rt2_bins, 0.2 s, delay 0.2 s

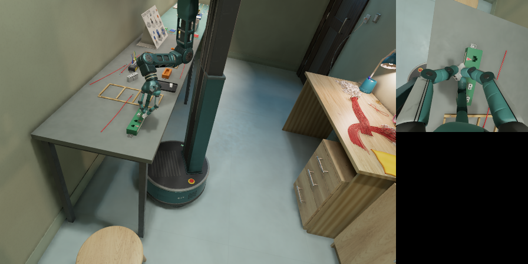R 270 245 914, 24 31 -92, 79 -61 0, 11, tips 0 -17 152, 5 3 152, -15 9 152. Base. Camera 349 1247 1620, -28 -73 -62, -96 22 16

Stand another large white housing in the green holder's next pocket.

0 128 128 128 128 128 128 255 128 128 128 128 128 128 128 128 128 134 128 115
